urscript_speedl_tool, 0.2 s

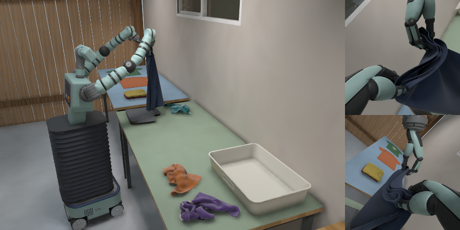R -182 422 2232, 0 100 7, 0 -7 100, 0, tips 16 52 100, 18 65 105, 3 62 105. L -240 423 2358, 6 100 0, -100 6 -3, 0, tips 13 -53 100, 18 -65 105, 4 -65 105. Base. Camera 939, -1 38 92, 100 3 0

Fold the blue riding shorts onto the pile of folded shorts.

speedl(in_tool([0.000, 0.000, 0.000, 0.00, 0.00, 0.00]), a=5) # right
rq_move(255) # right
set_thumb([0.000, 0.000, 0.000]) # right
set_index([0.000, 0.000, 0.000]) # right
set_middle([0.000, 0.000, 0.000]) # right
speedl(in_tool([0.000, 0.000, 0.000, 0.00, 0.00, 0.00]), a=5) # left
rq_move(255) # left
set_thumb([0.000, 0.000, 0.000]) # left
set_index([0.000, 0.000, 0.000]) # left
set_middle([0.000, 0.000, 0.000]) # left
set_base([0.000, 0.000, 0.00])
